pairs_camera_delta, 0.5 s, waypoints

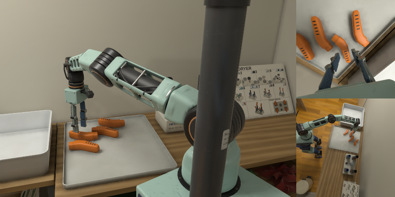R -310 120 1167, -2 93 36, -33 33 -88, 49. Base. Camera 608, 1 -94 -35

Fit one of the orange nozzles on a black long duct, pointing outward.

position x=-1 y=+44 z=+18 rotation rx=-0.3 ry=-0.1 rz=-1.2 | base forward=+0 left=+0 turn_left=+0.0
